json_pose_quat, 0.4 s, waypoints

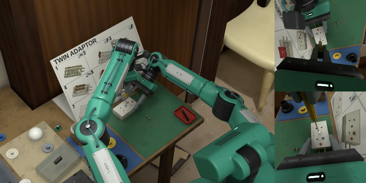R 759 -22 30, -27 74 -62, 94 35 0, 57. L 748 3 144, 0 0 -100, -99 10 0, 13. Camera -382 518 1493, 60 -30 -74, -43 -90 2
{"right": {"position": [0.759, -0.022, 0.030], "rotation": [0.359, -0.513, -0.738, -0.250], "gripper": 0.057}, "left": {"position": [0.748, 0.003, 0.144], "rotation": [0.000, 0.670, -0.742, -0.001], "gripper": 0.013}}

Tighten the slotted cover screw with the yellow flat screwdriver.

{"right": {"position": [0.759, -0.022, 0.028], "rotation": [0.359, -0.514, -0.738, -0.249], "gripper": 0.047}, "left": {"position": [0.749, 0.004, 0.143], "rotation": [0.001, 0.920, -0.391, -0.001], "gripper": 0.000}}
